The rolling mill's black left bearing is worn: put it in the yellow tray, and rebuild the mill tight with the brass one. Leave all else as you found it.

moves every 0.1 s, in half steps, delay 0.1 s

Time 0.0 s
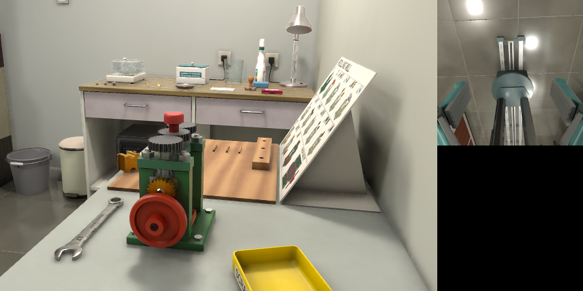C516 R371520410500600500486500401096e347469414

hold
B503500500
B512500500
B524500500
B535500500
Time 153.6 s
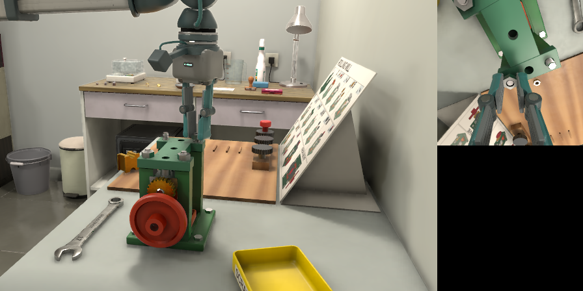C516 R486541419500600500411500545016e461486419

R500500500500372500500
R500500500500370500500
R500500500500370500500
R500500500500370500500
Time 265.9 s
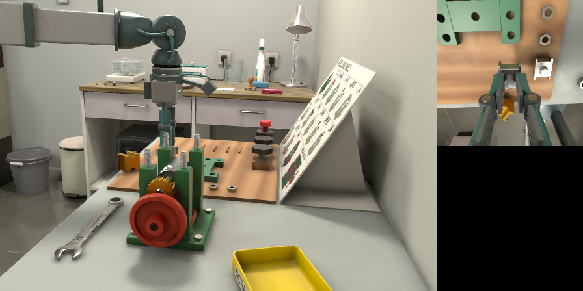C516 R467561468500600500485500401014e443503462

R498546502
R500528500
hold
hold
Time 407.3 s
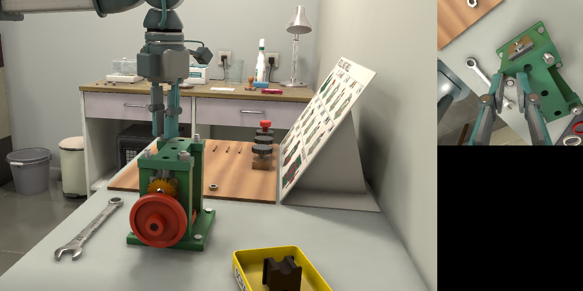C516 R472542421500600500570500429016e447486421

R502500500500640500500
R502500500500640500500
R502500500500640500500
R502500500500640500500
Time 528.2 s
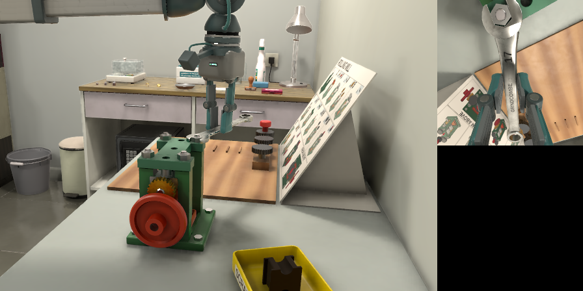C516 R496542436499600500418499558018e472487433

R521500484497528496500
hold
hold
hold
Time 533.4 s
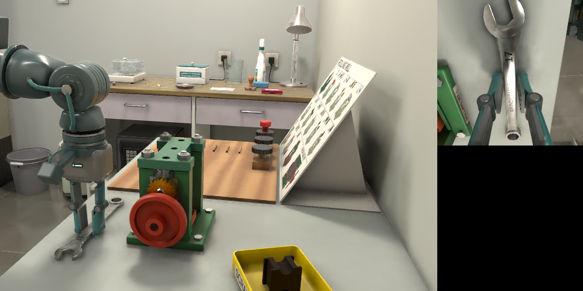C516 R442579404500600500402500518019e418518407

hold
hold
hold
R500484500
R500464502
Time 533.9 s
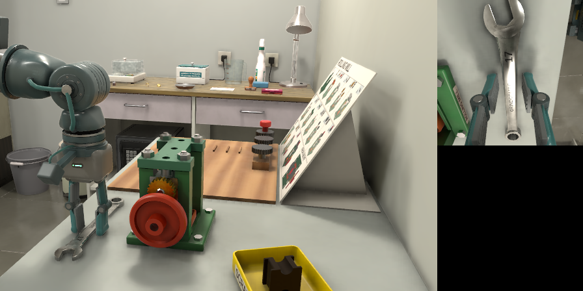C516 R442579404500600500402500518030e418518407

R508432509500496500500
R516410517500490500503
R528392531500484500500
R539386541500478500504
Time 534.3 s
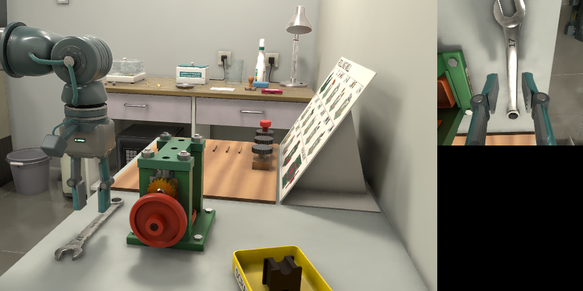C516 R444567406500600500401500514032e419510408

R546384548500474500500
R549384554500472500500
R554390559500468500500
R562402567500464500505
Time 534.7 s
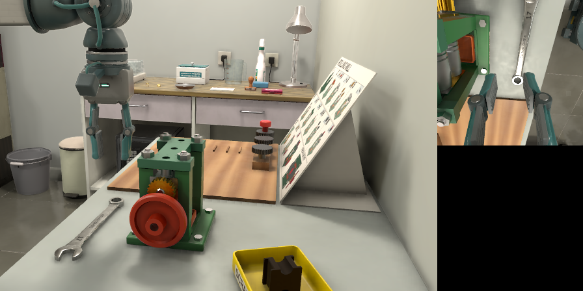C516 R452547414500600500400500499034e426493414

R574434579500458500500
R585466590500452502503
R592498596500448502500
R592516598500448500503
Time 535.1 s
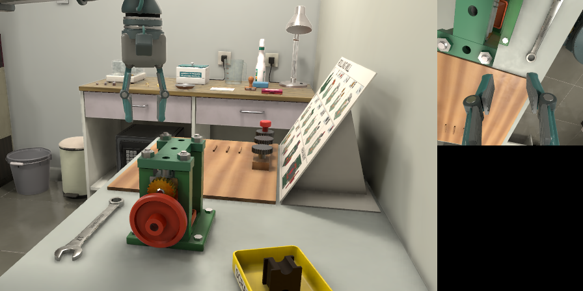C516 R465536428500600499404500474041e438482425

R592530598502448500500
R590538597502448500500
R590542595502448500500
R588542595500448500505
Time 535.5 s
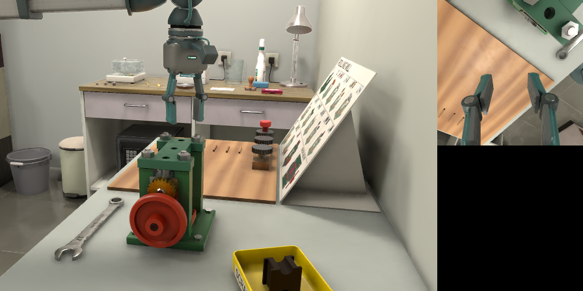C516 R481541444499600500417499445044e454485440

R588542595500450500500
R588544595500450500504
R590542595502450500500
R590542595502450500500
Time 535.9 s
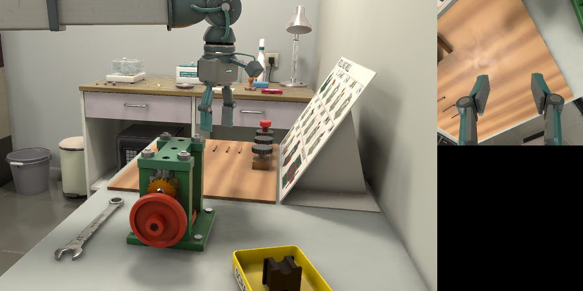C516 R496548461499600499437499422053e470491454

R590542597502450498500
R588542595500450498505
R583540590500452500500
R577538583500454500500
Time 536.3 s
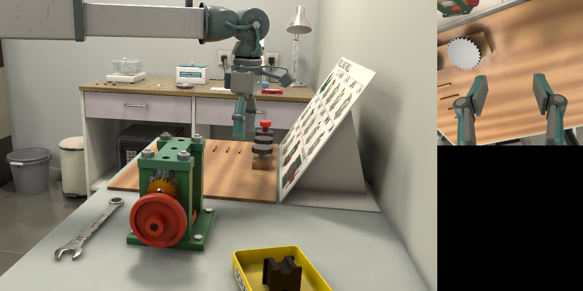C516 R512556477500600499463499407058e486498469

R562530565502464500500
R544520547502476500500
R523510524502488500500
hold
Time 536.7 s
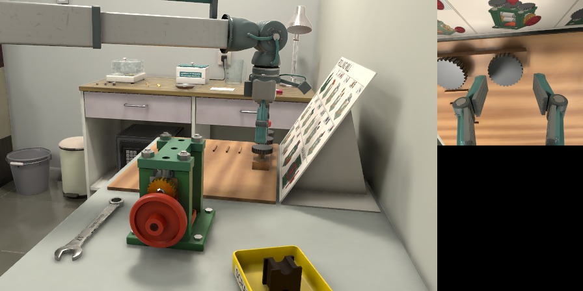C516 R522561488500600500483500401058e498503481

hold
hold
hold
R500510500
R500520500
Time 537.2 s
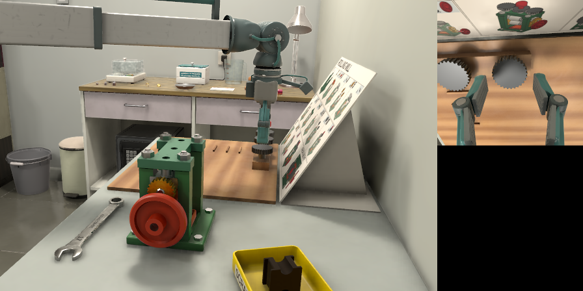C516 R523561489500600500484500401058e499503482

R500530500
R500534500
R500532500
R500526500
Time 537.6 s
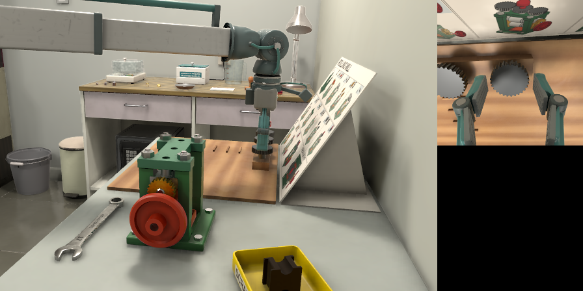C516 R523566489500600500484500401058e499507482

R500516500
hold
hold
R500500500500500500460
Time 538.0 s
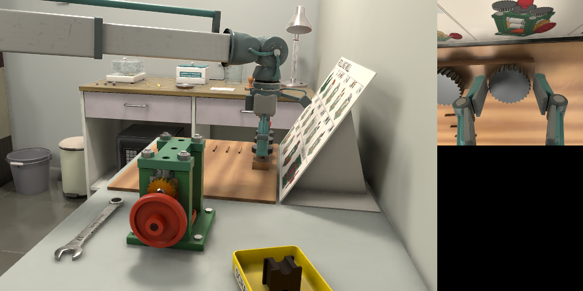C516 R523569489500600500484500401058e499510482

R500500500500498500460
R500500500500500500460
R500500500500500500460
R500500500500500500490
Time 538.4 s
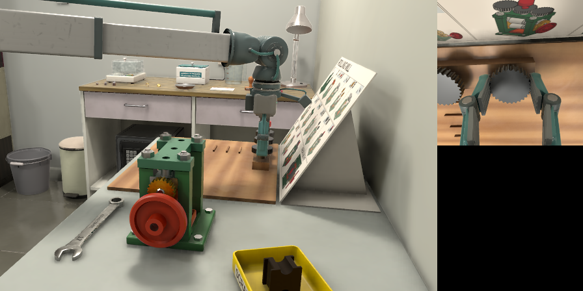C516 R523569489500600500484500401048e499510482

R500500500500500500490
R500500500500500500490
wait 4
R500486500
R500468498
R497444494500496500500
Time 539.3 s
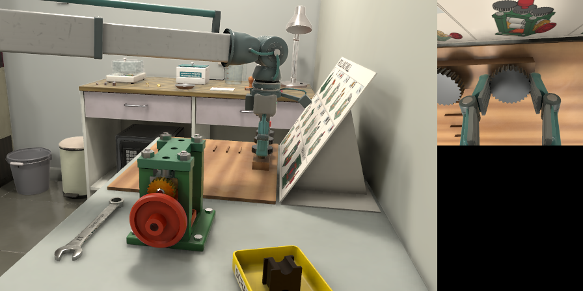C516 R523569489500600500484500401048e499510482

R493428485500488500500
R480422461500466500500
R467428433500442500500
R454436409500422500500
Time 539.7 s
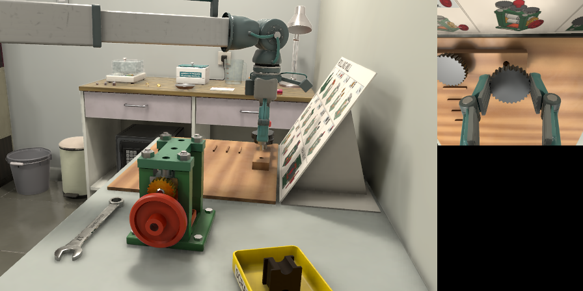C516 R521558487500600500492500400048e497501479

R447442396500412500500
R445446393500408500500
R444446391500408500500
R444446391500406500500
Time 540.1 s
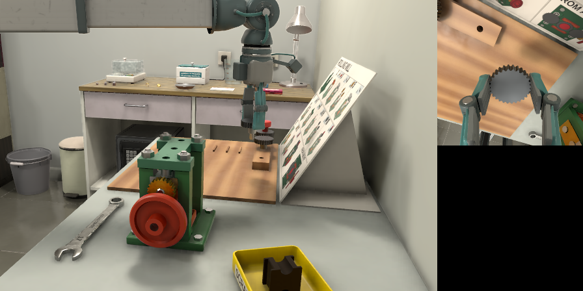C516 R513547470500600500540500408048e489491464

R445446393498406500500
R444446391498406500500
R445448393500406500500
R444448391500404500500
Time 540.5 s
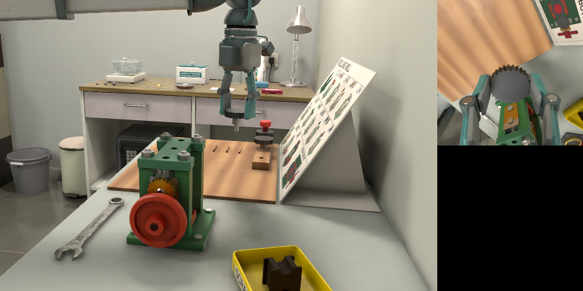C516 R503538451500600500583500444048e479483447

R444450391500404500500
R444458389500402500500
R443468385500402500500
R441480383500400500500
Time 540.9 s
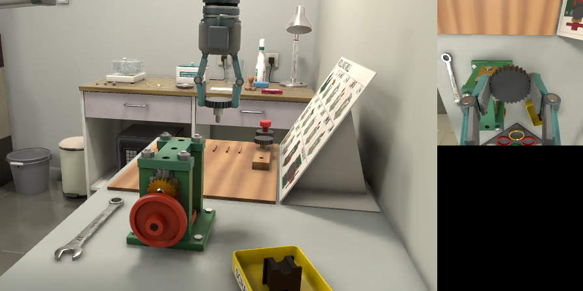C516 R493530432500600500600500498048e469476430

R441488383498398500500
R441492383498396500500
R441496385500400500500
R448510400500412500500
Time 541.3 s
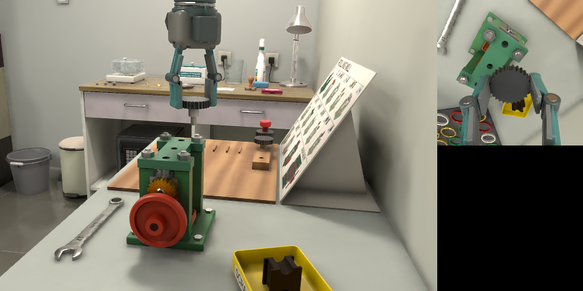C516 R483527411500600500583500555048e458474413

R458526419500428500500
R474536450498454500500
R489536476
R497526493
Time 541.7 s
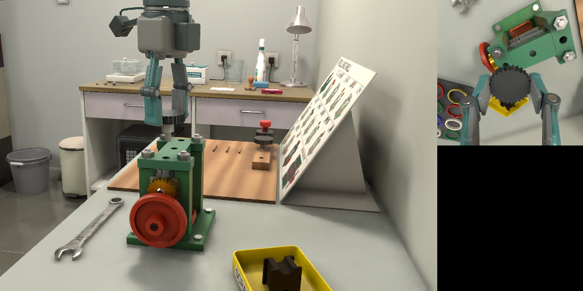C516 R475531396500600500551500586048e451477400

hold
hold
hold
hold
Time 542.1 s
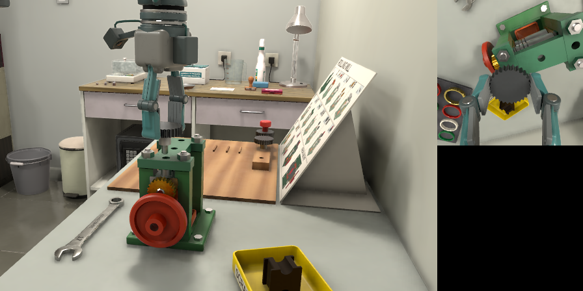C516 R475534395500600500548501588048e450480399

R500502502
R500504500500498500500
R500508500
R500508500
R500508500
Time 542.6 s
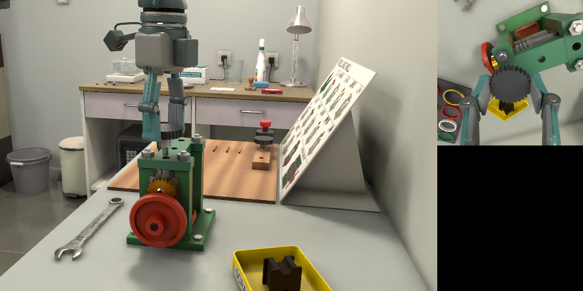C516 R475535395500600500548501588048e450481399

R500508500
R500510500
R500510500
R500510500
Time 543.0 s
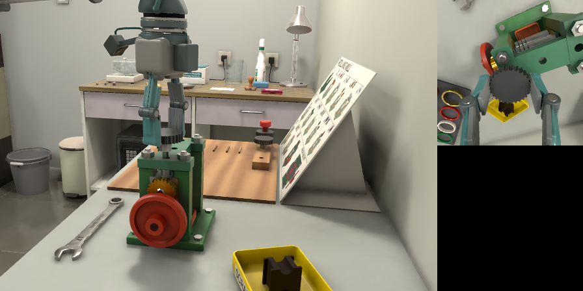C516 R475537395500600500548501588048e450482399

R500510500
hold
hold
hold
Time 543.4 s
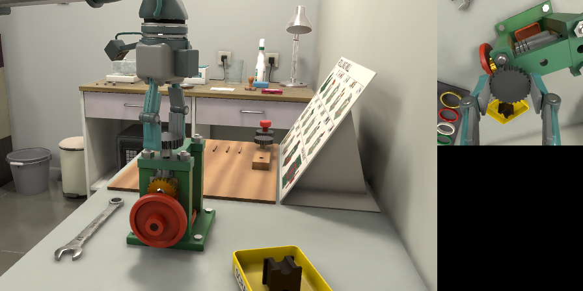C516 R475538395500600500548500588048e451484399

R500502500500540500500
R500502500500580500500
R500502500500612500500
R500502500500624500500
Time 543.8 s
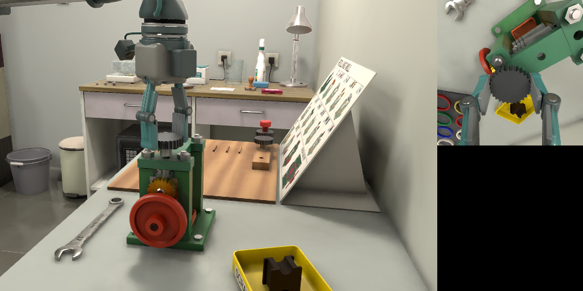C516 R475538395500600500570500571048e451484399

R500502498500630500500
R500502498500632498500
R500502498500632500500
R500502498500632500500
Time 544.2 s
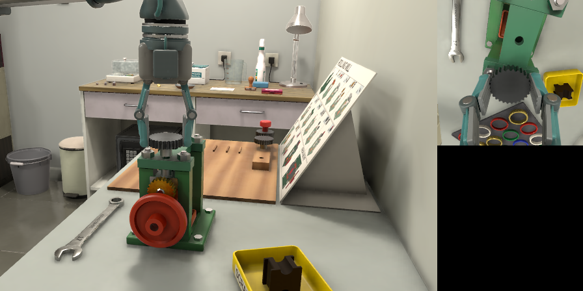C516 R475538396500600500600500503048e451484399

R498502498500632500500
R498502498498632500500
R498502498498632500500
R498502498498632500500
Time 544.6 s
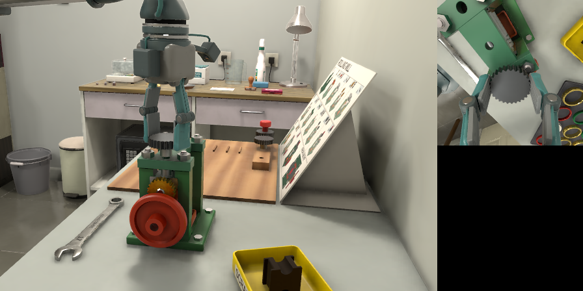C516 R476538395500600500572500431048e451484399

R496502499498632500500
R496500499498632500500
R496500499498632500500
R496500501498632500500
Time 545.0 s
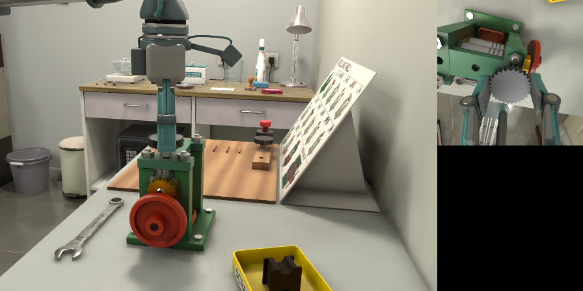C516 R476538395500600500502500400048e451484399

R496500501498630500500
R496500501498630500500
R496500501500632502500
R496500501500632502500
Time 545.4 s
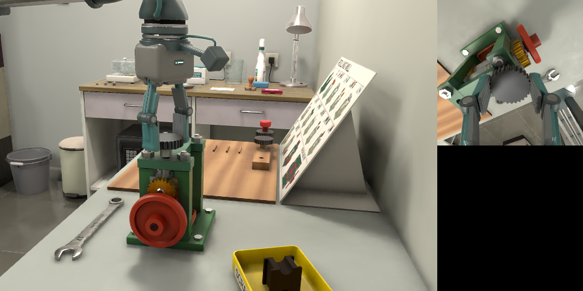C516 R476539395501600500431500428048e451484399

R496500503500632502500
R496500503500632502500
R498500502500632502500
R498500502500632502500
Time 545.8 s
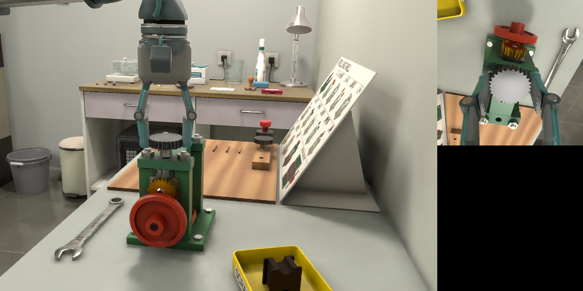C516 R475539395500600500400500498048e450484399

R498500502500630500500
R498500502500630500500
R500500502500632500500
R500500502500630500500
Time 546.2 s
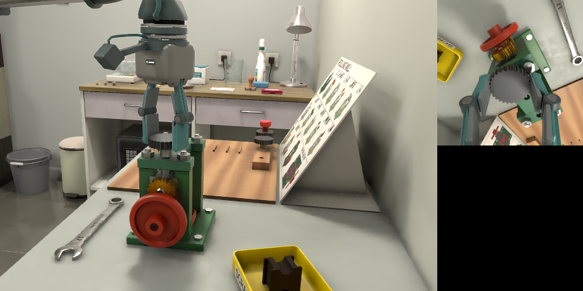C516 R475539395500600499428500569048e450484399

R500500502500616500500
R500500502500596500510
R500500502500562500509
hold
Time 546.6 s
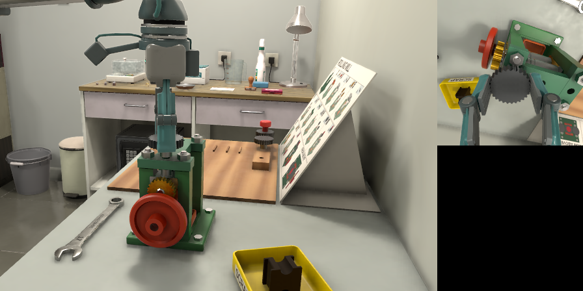C516 R475539395500600499486500599048e450484399

R500500500500510500500
hold
hold
R500500500500494500500
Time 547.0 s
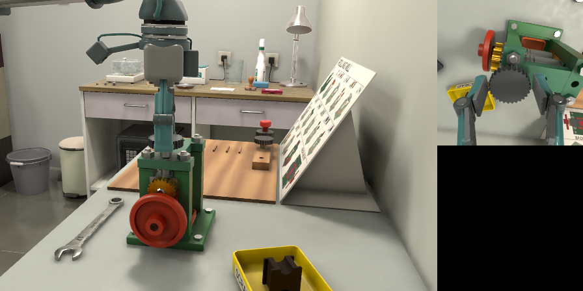C516 R475539395500600500494500600057e451484399

R500500500500460500500
R500500500500420500500
R500500500502388500500
R500500500502374500500
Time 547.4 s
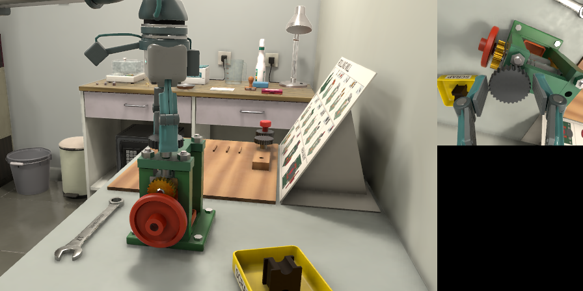C516 R475539395500600499466500594057e450484399

R500500500500368500500
R500500500500366500500
R500500500500366500500
R500500500500366500500
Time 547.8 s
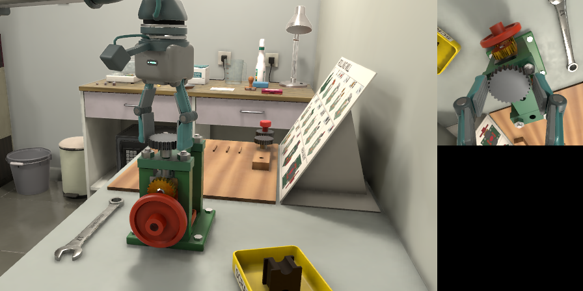C516 R475539395500600500409500543057e450484399

R500500500500364500500
R500500500500364500500
R500500500500366500500
R500500500500366500500
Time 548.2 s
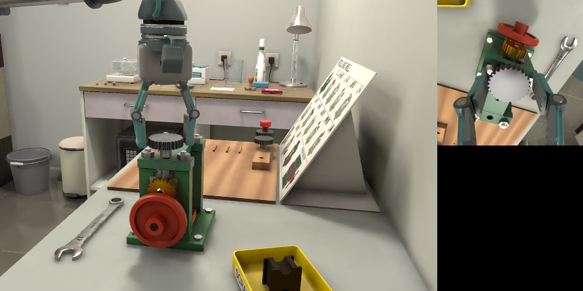C516 R475539395500600500407500464057e450484399

R500500500500366500500
R500500500500364500500
R500500500500366500500
R500500500500366500500
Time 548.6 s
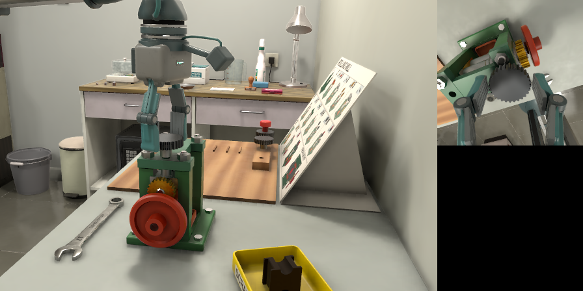C516 R475539395500600500461500408057e450484399

R500500500500366500500
R500500500500364500500
R500500500500364500500
R500500500500366500500
